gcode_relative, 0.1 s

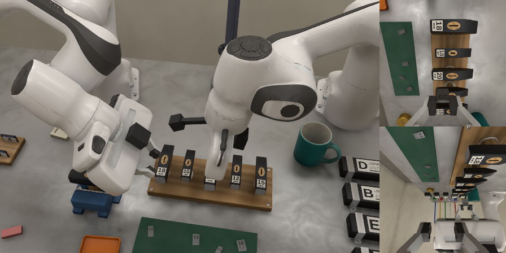R 437 -150 196, 5 74 -67, -100 7 0, 34. L 369 -25 156, -1 -15 -99, -100 7 0, 19. Camera 877 -31 784, -68 -7 -73, -9 100 0

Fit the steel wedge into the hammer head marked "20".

T1 G91 G1 X2.0 Y-10.2 Z2.4 A-1.4 B0.2 C0.0 S34.0
T2 G91 G1 X-6.6 Y-0.7 Z-12.6 A2.2 B-0.2 C0.2 S0.0
